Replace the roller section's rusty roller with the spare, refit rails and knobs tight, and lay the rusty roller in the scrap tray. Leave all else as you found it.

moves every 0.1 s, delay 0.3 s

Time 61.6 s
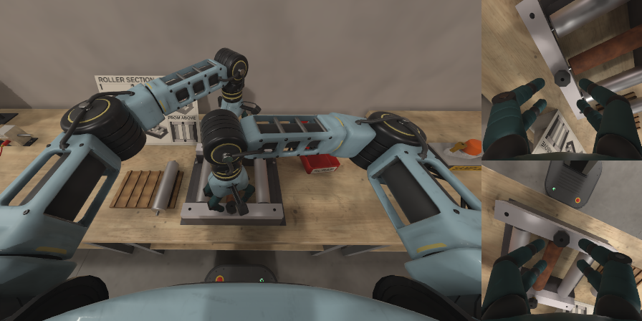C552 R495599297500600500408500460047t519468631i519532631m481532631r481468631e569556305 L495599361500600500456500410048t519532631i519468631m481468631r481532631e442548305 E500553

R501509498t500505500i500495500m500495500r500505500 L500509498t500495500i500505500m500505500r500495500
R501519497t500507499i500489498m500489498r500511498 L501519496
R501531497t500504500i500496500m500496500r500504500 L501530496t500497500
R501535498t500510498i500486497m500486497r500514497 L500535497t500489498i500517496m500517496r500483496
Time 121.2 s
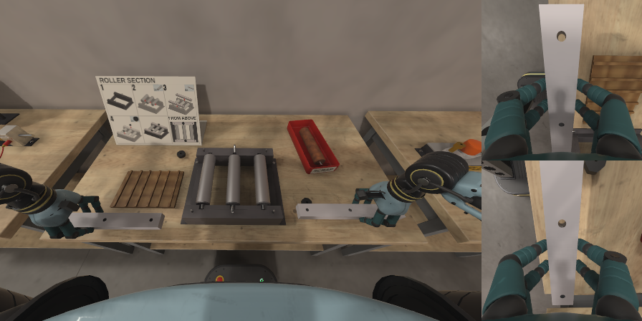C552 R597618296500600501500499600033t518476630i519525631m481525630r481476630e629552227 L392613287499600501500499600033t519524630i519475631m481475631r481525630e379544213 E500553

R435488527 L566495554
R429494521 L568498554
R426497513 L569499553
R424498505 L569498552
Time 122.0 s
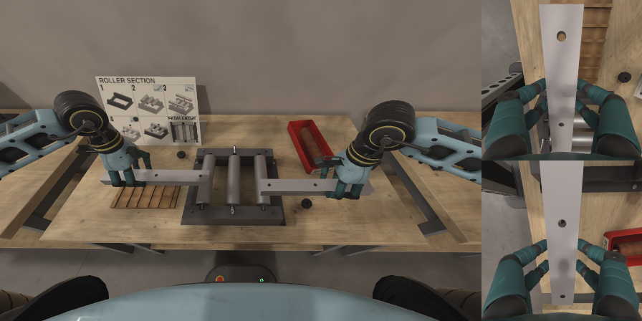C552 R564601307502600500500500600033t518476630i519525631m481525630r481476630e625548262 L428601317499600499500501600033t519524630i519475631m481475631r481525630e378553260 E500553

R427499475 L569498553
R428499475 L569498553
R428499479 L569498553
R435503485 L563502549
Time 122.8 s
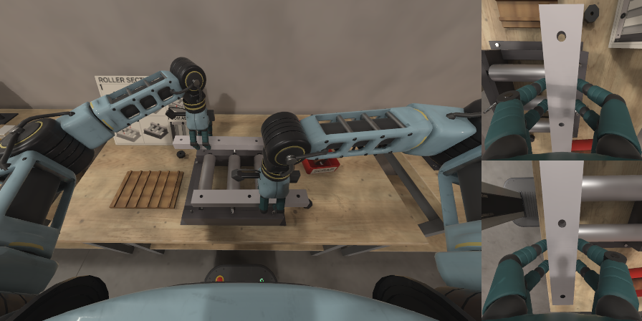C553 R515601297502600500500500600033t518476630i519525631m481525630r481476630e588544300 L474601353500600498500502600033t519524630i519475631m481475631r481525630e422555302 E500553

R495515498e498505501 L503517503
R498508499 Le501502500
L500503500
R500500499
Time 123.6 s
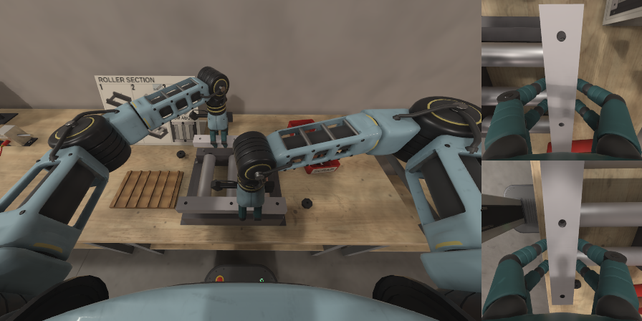C553 R508610296501600500500500600033t519476630i519525631m481525630r481476630e583546302 L482610360500600500500500600033t519524630i519475631m481475631r481525630e430557303 E500553

R500499498
L499499499500501499500
R500500498500499501500 L499500499
R499502498 L499502499
R499504498 L499503498
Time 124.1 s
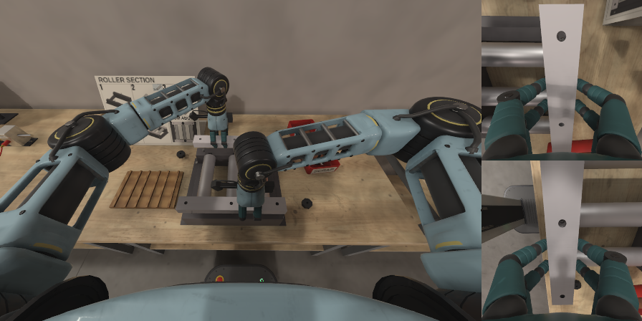C553 R507610296500600500500500600033t519476630i519525631m481525630r481476630e583547302 L482610360500600500500500600033t519524630i519475631m481475631r481525630e430557303 E500553

R500505498 L500505498
R500506499 L500505498t500473489i499543475m499543475
R500506499 L500505499
R500506499t500527488 L500505499
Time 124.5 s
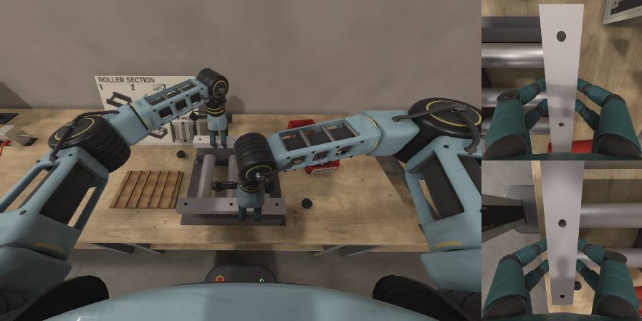C553 R507611296500600500499500600033t519476630i519525631m481525630r481476630e583547302 L482611360500600500501500600033t519524630i519475631m481475631r481525630e430557303 E500553

R500506498 L500506499
R500506498 L500506498
R500506499 L500506498
R500506499 L500505498
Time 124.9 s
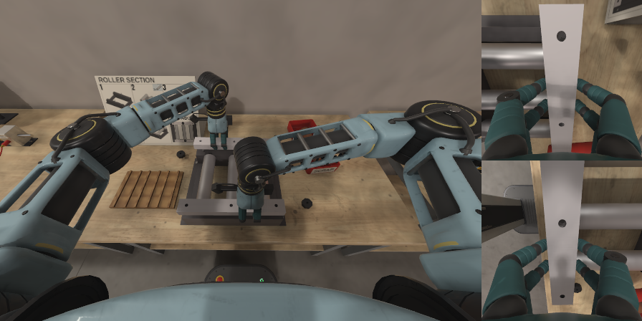C553 R507613296500600500499500600033t519476630i519525631m481525630r481476630e583548302 L482613360500600500501500600033t519524630i519475631m481475631r481525630e430558303 E500553

R500506499 L500505498
R500506498 L500506498
R500506499 L500506499
R500506499 L500506499
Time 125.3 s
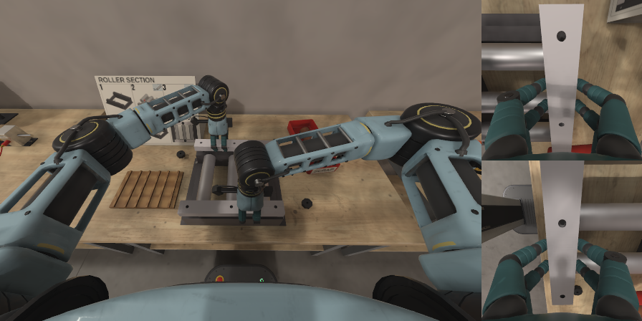C553 R507615296500600500499500600033t519476630i519525631m481525630r481476630e582549303 L482615360500600500501500600033t519524630i519475631m481475631r481525630e430559303 E500553

R500505499 L500505499
R500505498 L500505498
R500506498 L500505498
R500506498 L500506498
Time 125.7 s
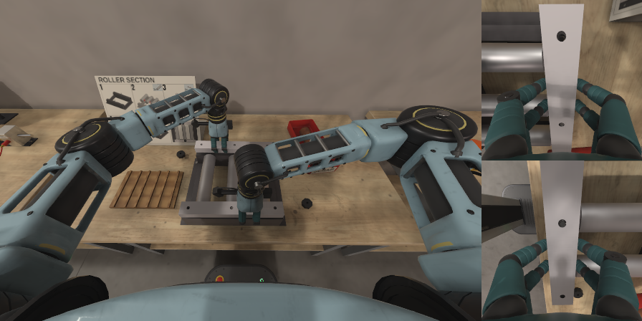C553 R507618296500600500499500600033t519476630i519525631m481525630r481476630e582551303 L482618360500600500501500600033t519524630i519475631m481475631r481525630e430560303 E500553

R500506499 L500506499
R500505499 L500505498
R500504499 L500503498
hold
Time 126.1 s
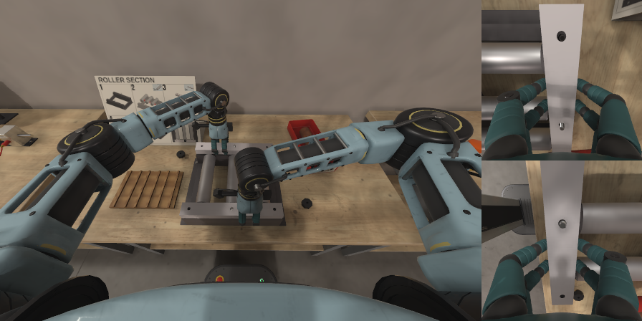C553 R507620296500600500500500600033t519476630i519525631m481525630r481476630e582552303 L482620360500600500501500600033t519524630i519475631m481475631r481525630e430561303 E500553

R500500498
hold
hold
R500498499 L500498499
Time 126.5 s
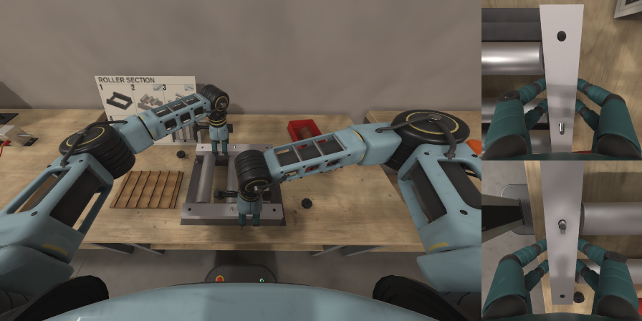C552 R507622296500600500500500600033t519476630i519525631m481525630r481476630e582552303 L482622360501600500501500600033t519524630i519475631m481476631r481525630e430562303 E500553

hold
hold
R500499499
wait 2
R500499498500500500500t500517494i500471487m500471488r500527488 L499499498500500501500t500483495i499529488m499528488r499472489
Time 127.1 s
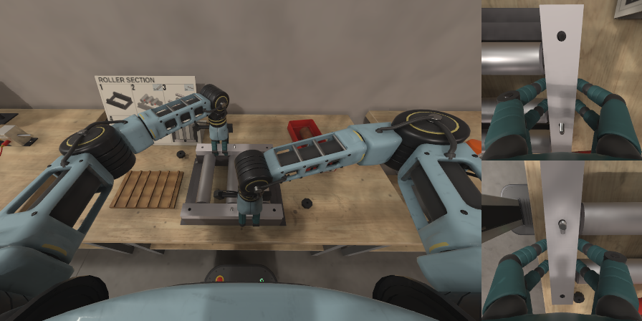C553 R507621296500600500500500600033t519476630i519525631m481525630r481476630e582552303 L482621360501600500501500600033t519524630i519475631m481475631r481525630e431562303 E500553

Rt500503499i500495499m500495499r500505499 Lt500497499i500505499m500505499r500495499
Rt500498500i500502500m500502500r500498500 Lt500502500i500498500m500498500r500502500
R500497499t500497500i500503500m500504500r500497500 L500497498t500503500i500496500m500496500r500503500
R500488499t500492500i500507500m500507500r500492500 L500488499t500507500i500492500m500492500r500507500
R500475499500501500500t500490500i500508500m500509500r500490500 L500477499501499501500t500509500i500491500m500491500r500509500
R502460499500505499500t500493500i500506500m500506500r500493500 L499463499501492501500i500494500m500494500r500507500
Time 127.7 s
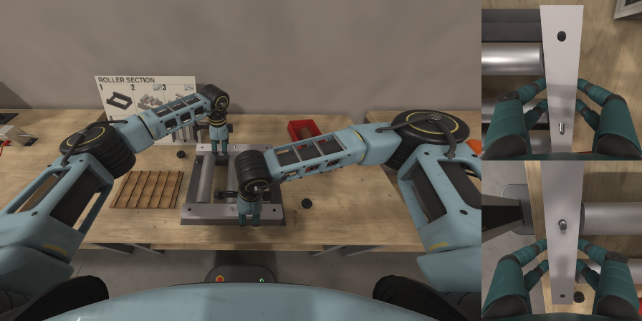C552 R507621296500600500500500600037t519474630i519528631m481528631r481474631e582552303 L482621360500600500501500600038t519527630i519473631m481473631r481527631e431562303 E500553

R508450501500511499500t500500501i500500501m500500501r500499500 L495454499501482501500t500500501i500501500m500499500r500501500
R527453506500517499500i500498500m500497500 L479453502500469500500i500502500m500502500
R548463511500520500500 L460460505500459500500
R566478516500522500500 L442474508500455500500
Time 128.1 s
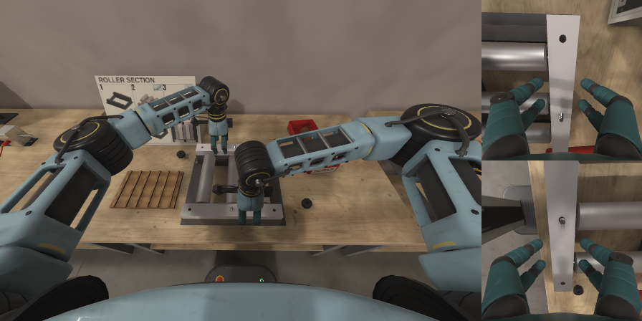C552 R508613296500600500502500600053t519465630i519535631m481535631r481466631e583550303 L482614360499600500497500600054t519535630i519465631m481466631r481535631e430559303 E500553

R575489518500522500500 L432486510500455500500
R579496519500522499500 L426494511499457500500
R581500520500522499500 L424499511499457500500
R581506519499522498500e551507439 L425507510499455501500
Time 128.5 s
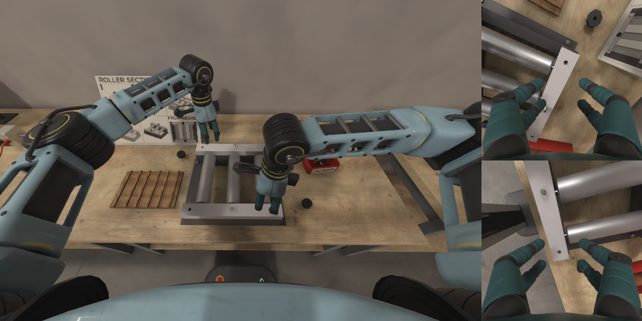C552 R522602300499600500524500597049t518468631i519533631m481532631r481467631e596544296 L469602362499600501455499589049t519532631i519467631m481467631r481533631e423554302 E500553

R577514517499523498500e541508442 L429517509500452501500
R563532512499524498500e528511455 L445534507500452501500
R546548509500524499500e516513470 L462548505500454501500
R527552504500520499500e506514485 L479550502500462501500
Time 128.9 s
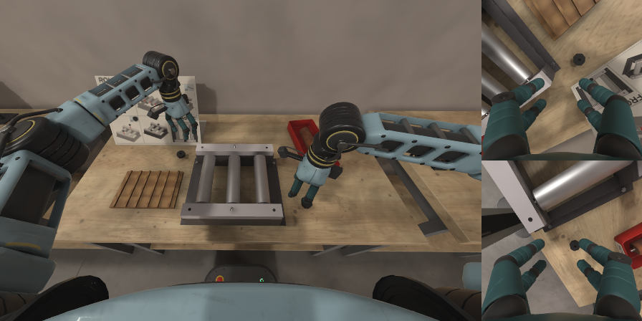C552 R548602307499600500546500589049t518468631i519533631m481532631r481467631e616546278 L445602366500600499418500557049t519532631i519467631m481467631r481533631e412554298 E500553

R514546502501515499500 L490542500501472501500
R506531499501509499500 L496528499501483500500
R502518498501505499500 L499515498501491500500
R500508498 L500507498
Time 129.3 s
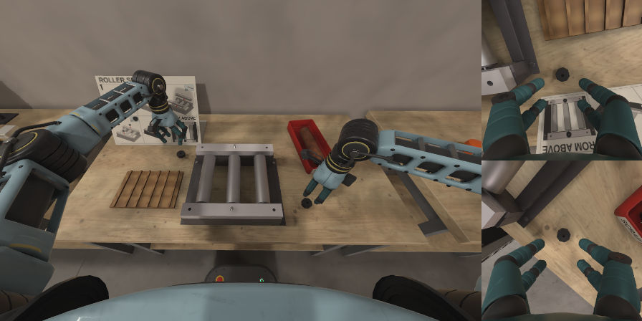C552 R562616310499600499566501575048t518468631i519533631m481532631r481467631e623550266 L433616368500600498401500512049t519532631i519467631m481467631r481533631e409559296 E500553

hold
hold
hold
L500499499
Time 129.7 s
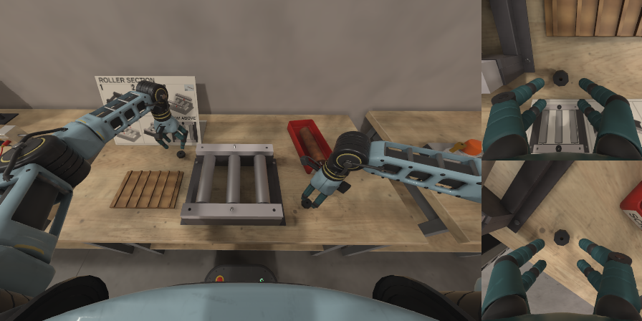C552 R563622310500600500571500571048t518468631i519533631m481532631r481467631e623552266 L432622368500600499400500501049t519532631i519467631m481467631r481533631e409562295 E500553

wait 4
L500499498
hold
hold
L499499499
hold
hold
R500511499t500505500i500495500m500495500r500505500 L500510498t500495500i500505500m500505500r500495500
R500523499 L501522498
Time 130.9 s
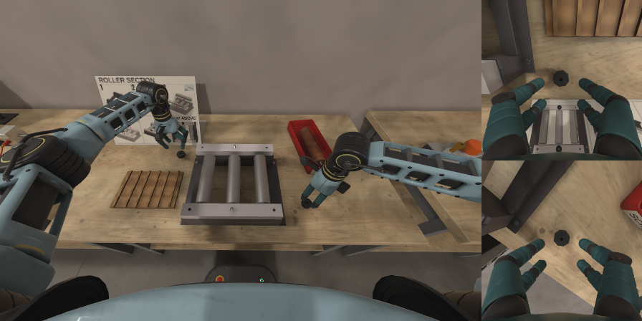C552 R562622310500600500571500571048t518468631i519533631m481532631r481467631e623552266 L432622368500600499400500501049t519532631i519467631m481467631r481533631e409562295 E500553

R500536499 L501536498i500505500r500495500
R500541499t500504499i500495499m500495499r500505499 L500542499t500497500i500504500m500504500
R500538499t500501500i500499500m500499500r500502500 L500538499t500493498i500510498m500510498r500490498
R500530498t500506500i500495500m500495500r500505500 L500530498t500494500i500506500m500505500r500495500
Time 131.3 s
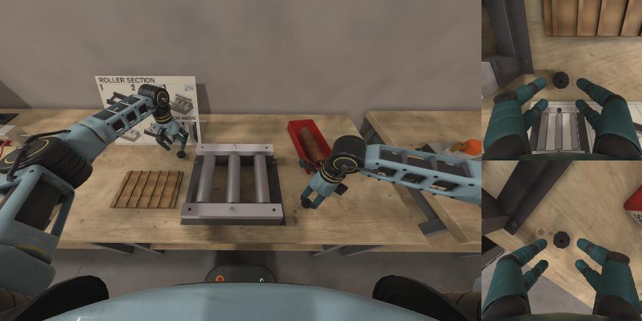C552 R562626310500600500571500571041t518472631i519529631m481529631r481471631e623553267 L432626368500600499400500501041t519528631i519471631m481471631r481530631e409563295 E500553

R500519498t500511501i500489501m500490501r500511501 L500519498t500489500i500511500m500511500r500489500
R500511498t500512500i500489500m500489501 L500511498t500490501i500510501m500510501r500490501
Rt500506500i500489500m500489500r500511500 Lt500495500i500504500r500490500
Rt500503500i500494500m500495500r500505500 Lt500501500i500502500m500499500r500501500
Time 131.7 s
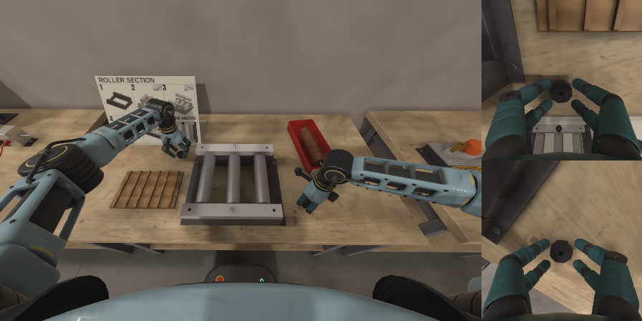C552 R563638310500600500571500571032t518477631i519525631m481525631r481475630e622557269 L432638368500600499400500501027t519522631i519478630m481478630r481523630e412568295 E500553

Rt500503499i500497499m500496499r500503499 Lt500495498i500507497m500507497r500494497
R499501499t500509497i500490496m500489496r500510496 Lt500490496i500514494m500515493r500487494
Rt500513494i500483492m500482492r500517492 Lt500486494i500519491m500520491r500481492
Rt500514494i500480491m500480491r500519492 Lt500488495i500518492m500519492
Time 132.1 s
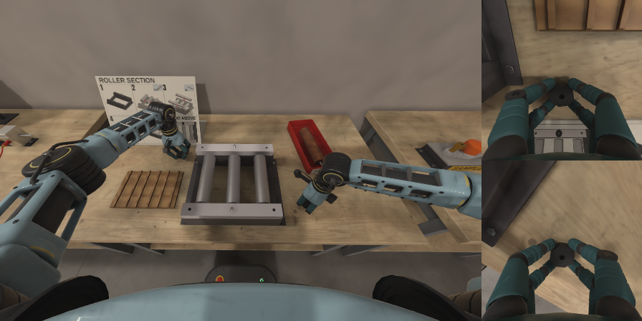C552 R563640310500600500571500571017t519484632i519517632m481517632r481483632e621558270 L432640368500600499400500501016t519516631i519484631m481483631r481518631e413569296 E500553

hold
Rt500508497i500487495m500487495r500512495 Lt499489496i500517493
R500495499t499510496i500484493m500484493r500515494 L500495499
R500485499t499508497i500487495m500487495r500512496 L500486499
R500470499500497500500 L500472499500499500500
R500453499500491500500r500512495 L499457499500498500500
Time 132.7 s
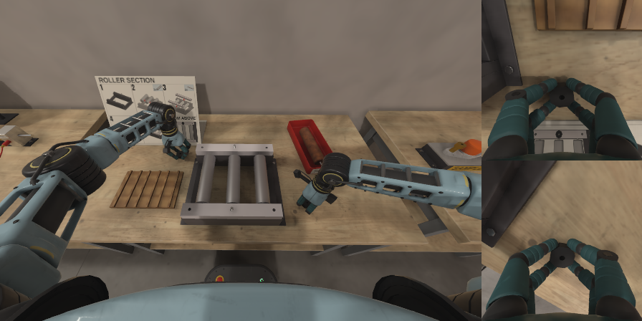C552 R562640310500600500571500571013t519487630i519516631m481516631r481485630e621558270 L432640368500600499400500501012t519514630i519486630m481485630r481516630e413569295 E500553

R499439499500481500500i500486494m500486494r500513494 L500443498500496500500
R499429499500469500500t500510496i500484493m500484493r500515493 L500433498500494500500
R491427497500458500500t500512495i500482492m500482492r500517493e500478502 L506429498500492500500e497482502
R477431495499449500500i500481492m500481492r500518493 L516430497500490500500e503472507
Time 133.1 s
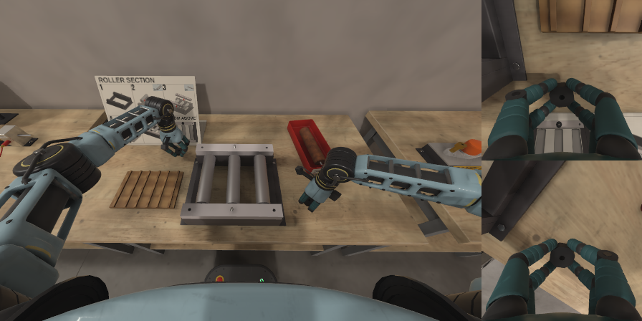C552 R563632310500600500569500573013t519486631i519516631m481516631r481485631e622556267 L432633368499600499400499500012t519514630i519486630m481485630r481516630e411566295 E500553

R460444491499445499500 L532441494499489500500e510476508
R443463488499445499500 L549457492499489500500
R431480485499448499500 L563475491499489500500
R424491483500451500500 L571488490499490500500
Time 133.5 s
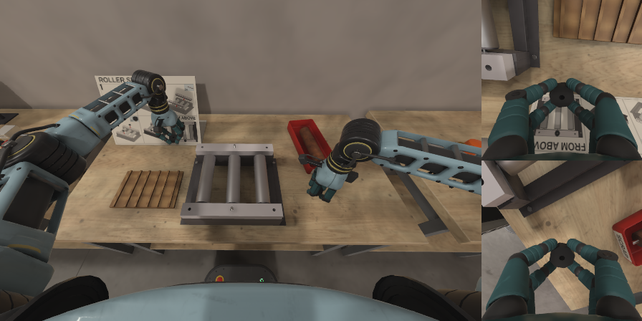C552 R560610310500600501535499594013t519486630i519515631m481515631r481485630e623549266 L434611368500600500400500492012t519514630i519486630m481485630r481516630e408559295 E500553

R421496482500453501500 L574495489500491500500
R420499482500453501500 L575498488500491500500
R420500482499454501500 L575499488500491499500
R420500482499454501500 L575499488500491499500
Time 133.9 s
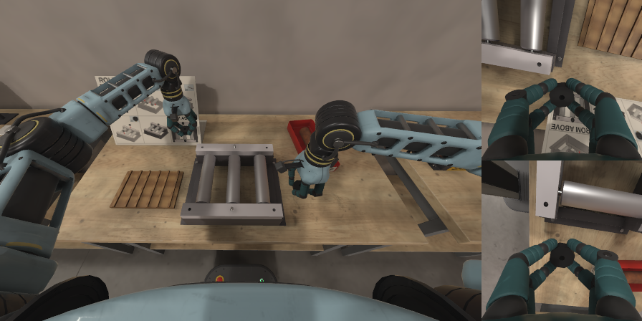C552 R541601306501600500477500597013t519486630i519515631m481515631r481485631e613544282 L452601365499600499402499480012t519514630i519486630m481485630r481516630e415554299 E500553

R423504482500454501500 L571504489500491499500
R429511483500453501500e429503524 L564512490500491500500
R444519486500458502500 L549519492501492500500
R465524491500468502500 L530524494501494500500
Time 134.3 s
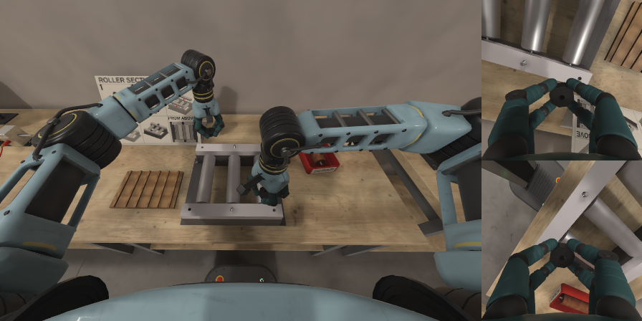C552 R516601301501600500433501574013t519486630i519515631m481515631r481485631e591543299 L476600362499600499405499470012t519514630i519486630m481485630r481516630e428554304 E500553

R482523495500480502500 L515522497501496499500
R493517497500489501500 L505516498
hold
R499504498t499510497i501484494m501485494r501515494 L500503498
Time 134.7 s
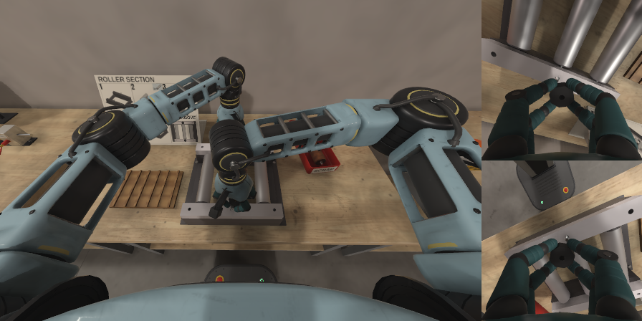C552 R497605296501600500407501536013t519486630i519515631m481515631r481485631e572544305 L493605360499600499408499462012t519514630i519486630m481485630r481516630e442556305 E500553

Rt499508498i501487495m501488495r501512495
R500500499501500501500i501487495m501487495r501512495
Rt499508497i501487495m501487495r501512495
Ri501487495m501487495r501513495
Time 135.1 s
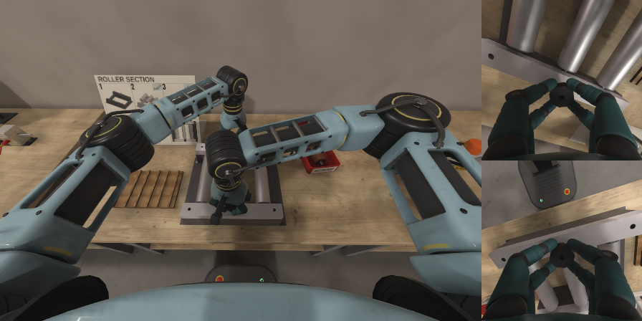C552 R495609296500600500404500527013t519486630i519515631m481515631r481485631e570546305 L495609360500600499408499460012t519514630i519486630m481485630r481516630e442558305 E500553

R500500499500500500500
R500501500 L500500500
L500501500
R500503500 L500503500
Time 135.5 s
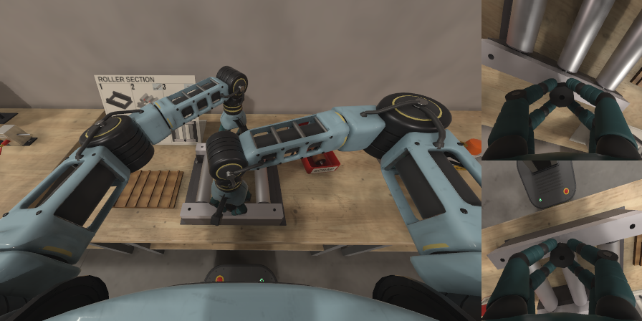C552 R495609296500600500404499527013t519486631i519516631m481515631r481485631e570546305 L495609360500600499408500460012t519514630i519486630m481485630r481516630e442558305 E500553

R500505499 L500505499
R500507499 L500506499
R500507499 L500506499
R500507499 L500506499
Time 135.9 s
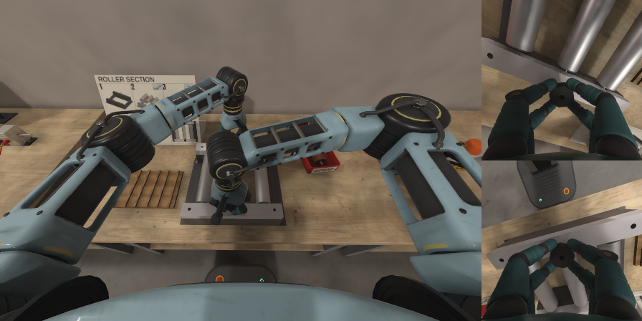C552 R495610296500600500404500527013t519486631i519516631m481515631r481485631e570547305 L495610360500600499408500460012t519514630i519486630m481485630r481516630e442558305 E500553

R500507499 L500506499
R500505499 L500505498
hold
Rt499510496i501485494m501485494r501514494
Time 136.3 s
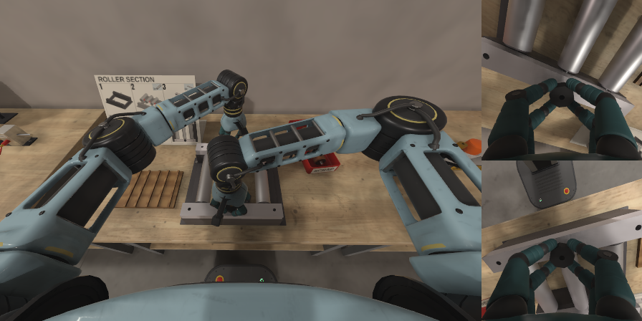C552 R495612296500600500404500527013t519486631i519516631m481515631r481485631e570548306 L495612361500600499408500460012t519514630i519486630m481485630r481516630e443559305 E500553

R500500500t499511496i501483493m501484493r501516493 L499500499
Rt499512495i501482492m501483492r501517492
Ri501482492m501483492r501517492
Ri501482492m501483493r501517493
Ri501482492m501483493r501517493
hold
R499500499500505500500i501481491m501482492r501518492 L500500499500505500500
R499500499500525499500 L500500499501526500500
R499500499500547499500 L500501499501549500500
R499500500500564499500t500508497i501487495m501487495r501512495 L500501499501566500500
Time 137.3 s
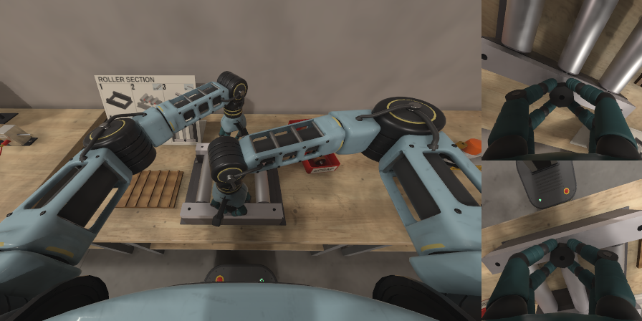C552 R495613297500600500404500527013t519486631i519515631m481515631r481485630e570548306 L495613361500600499408500460012t519514630i519486630m481485630r481516630e442559305 E500553

R499500500500571500500t500509496i501486494m501486494r501514494 L500501499500574500500
R499501499500573500500t499511495i501484493m501484493r501516493 L500502499500576500500
R499501499500574500500t499513495i501482492m501482492r501518492 L500502499500577500500
R499501499500575500500i501482492m501482492r501518492 L500502499500577500500
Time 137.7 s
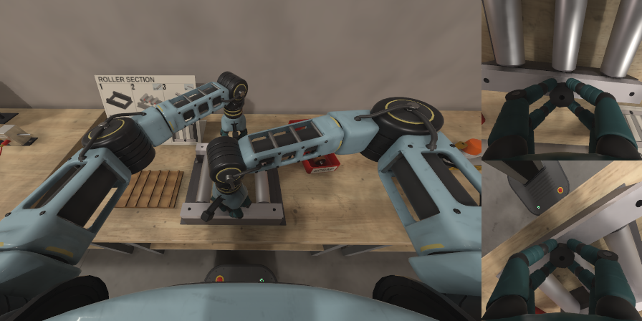C552 R495613296501600500422501562013t519486631i519515630m481515631r481485630e570549306 L495613361500600500400500500012t519514630i519486630m481485630r481516630e442559305 E500553

R499500499500575500500i501482492m501482492r501518492 L500502499500578500500
R500500499501575500500i501482492m501482492r501518492 L500502499500578500500
R500500499500574500500 L500502499500578500500
R500501499500574500500 L500502499500577500500
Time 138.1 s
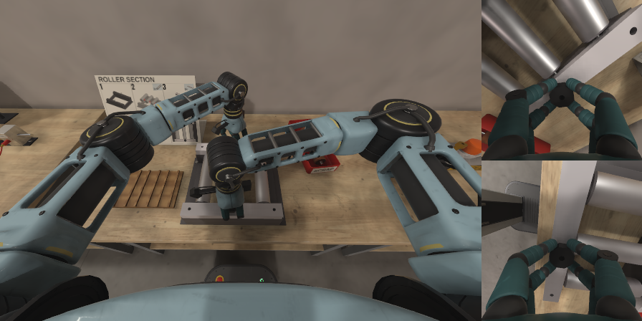C552 R495613297501600499492501600012t519486630i519515630m481515630r481485630e570549306 L495613361500600500434500575012t519514630i519486630m481485630r481516630e442558305 E500553

R500501499500575500500 L500502499500577500500
R500500499500575500500e500500500 L500502499500577500500
R500500499500575500500 L500502499500577500500
R500500499500574500500 L500502498500578500500
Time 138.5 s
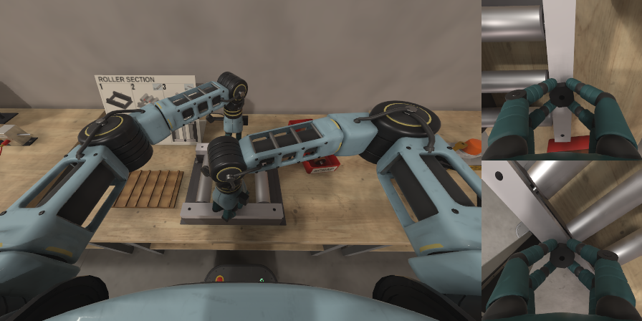C552 R495613297500600499568501574012t519486630i519515630m481515630r481485630e570550306 L495613361500600500513500599012t519514630i519486630m481485630r481516630e442557305 E500553

R499501499500574500500 L500502498499578500500
R499501499500575500500 L500502498499578500500
R499500499500575500500 L500502498499577500500
R499500499500575500500 L500502498500577499500
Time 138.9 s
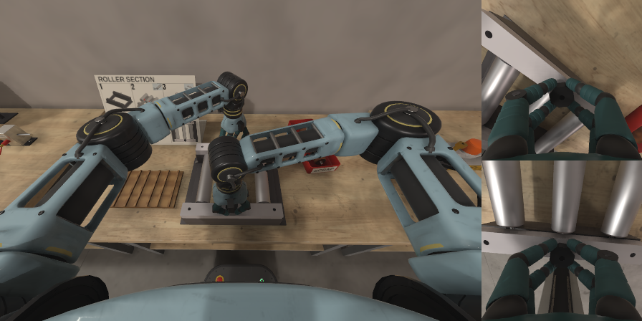C552 R495613297499600500600501500013t519486630i519515630m481515630r481485630e570550306 L495613361500600500583500555012t519514630i519486630m481485630r481516630e442556305 E500553

R499500499500574500500 L500502498500577499500
R499500499500574500500 L500502498500578499500
R499500499499574500500 L500502498500578500500
R499501499499575500500 L500502498500577500500
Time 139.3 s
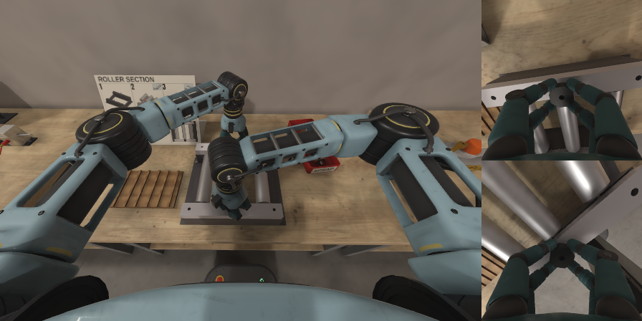C552 R495613297499600500567501426013t519486630i519515630m481515630r481485630e570551306 L495613361500600500596500473012t519514630i519486630m481485630r481516630e442555305 E500553

R499501499500575500500e498502500 L500502498500577500500
R499500499500575500500t499512495i501482492m501482492r501518492 L499502498499577500500
R499501499500571500500t500508497i501487495m501487495r501513495 L499502499499574500500t499493498i501512496m501513495r501488496
R499501499500556500500t500502499i500496499m500496499r500504499 L499502499500559501500t500498500i500504499m500504499r500496499
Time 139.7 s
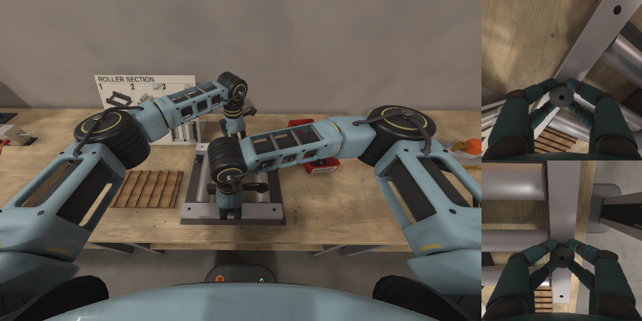C552 R495613297500600500492500400013t519486631i519515630m481515630r481485630e570552306 L495613361500600500543500410012t519513630i519486630m481485630r481516630e441555305 E500553

R499500499500539500500t500499500i500501500m500501500r500499500 L499502499500540500500t500501500i500499500m500499500r500501500
R499501499500522500500t500497500i500504500m500504500r500497500 L499502499500522500500t500503500i500497500m500497500r500503500
Rt500495500i500506500m500505500r500495500 Lt500506500i500495500m500495500r500505500
Rt500490500i500511500m500511500r500490500 Lt499511500i500490500m500490500r500510500
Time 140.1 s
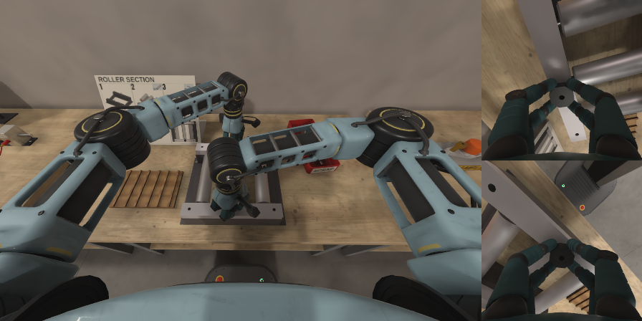C552 R495613297500600500424500435014t519485631i519515630m481515631r481484630e570553306 L495613361500600500465500407013t519514631i519485630m481484630r481516630e442555305 E500553

Rt500489500i500508500m500508500r500489500 L500500498t499512500i500490500m500490500
R500499499t500494500m500505500r500495500 Lt499506500i500494500m500495500r500504500
Rt500499500i500501500 Lt500501500i500498500
hold
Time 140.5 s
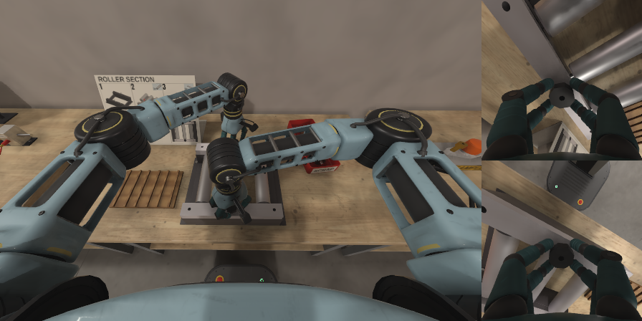C552 R495613296500600500413500451026t519479631i519521631m481521631r481479631e570554305 L495614360500600500447500415025t519521631i519479631m481479631r481522630e442555305 E500553

R500500499500494500500 L500499499500495500500
R500500499500474500500 L500499499500474500500
R500500499500451500500 L500499499500451500500
R500499499500434500500 L500499499500434500500r500500501
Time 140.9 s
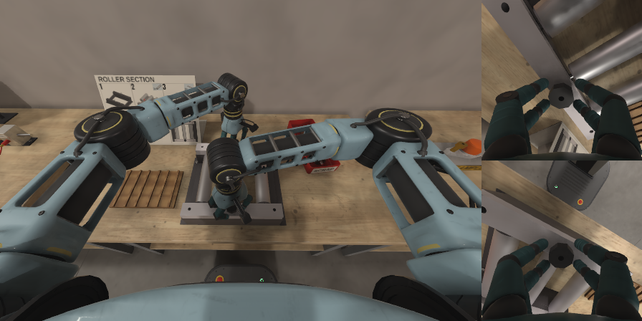C552 R495613296500600500413500450036t519473631i519526631m481526631r481473631e570554306 L495614360500600500447500415037t519526631i519474631m481474631r481526630e442555305 E500553

R500499499500426500500 L500499499500426500500
R500499499500424500500 L500499499500424501500
R500500499500423500500 L500500498500423501500
R500500499500423500500 L500500498500423501500
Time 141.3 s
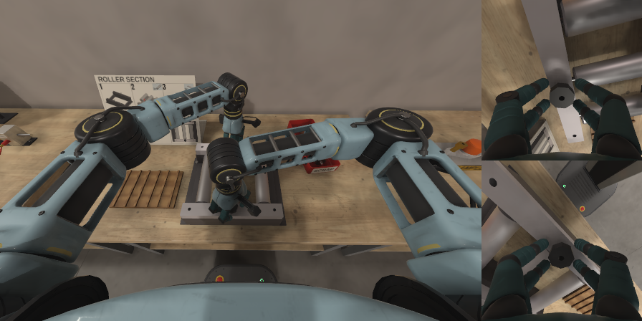C552 R495613296500600500441500420036t519474631i519526631m481526631r481473631e570553305 L495613360500600500486500401036t519526631i519474631m481474631r481526631e442555305 E500553

R500499499500422501500 L500500498501423500500
R500499499500422501500 L499499499501423500500
R500499499500423501500 L499499499501423500500
R500500499501423500500e500493501 L499499499500422500500
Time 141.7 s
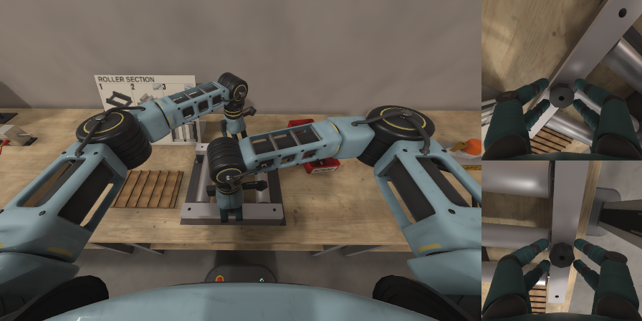C552 R495613296500600500521500402036t519474631i519526631m481526631r481473631e570552306 L495613360500600499565499424036t519526631i519474631m481474631r481526631e442555305 E500553

R500500499501423500500 L500499498500422500500
R500499499501422500500 L500499498500422500500
R500499499500423500500 L500499498500423500500
R500499499500423500500 L500500499500423500500
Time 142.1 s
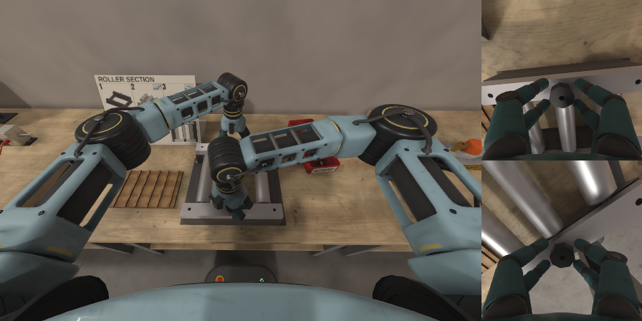C552 R495613296500600499588500452036t519474631i519526631m481526631r481473631e570551306 L495613360500600500600500499036t519526631i519474631m481474631r481526631e442555305 E500553

R500500499500423500500 L500500499500423500500
R501500499500422500500 L500499499500423501500
R501499499500422500500 L500499499500423501500e503505498
R500499499500423500500 L500499498500423500500
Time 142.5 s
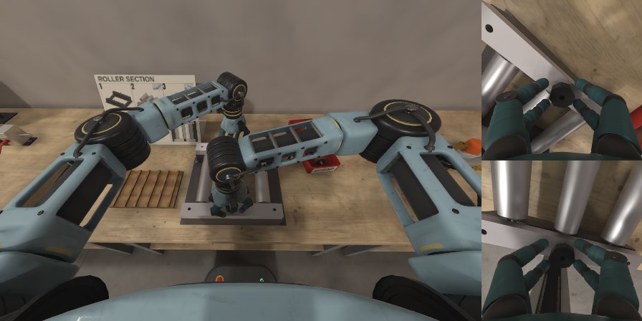C552 R495613296500600500589500545036t519474631i519526631m481526631r481473631e570549306 L495613360501600500557500582036t519526631i519474631m481474631r481526631e441556305 E500553

R500499499500423500500 L500499498500422500500
R500500499500423500500 L500500499500422500500
R500500499500423500500 L500499499500422500500
R500500499500423500500 L500499499500423500500
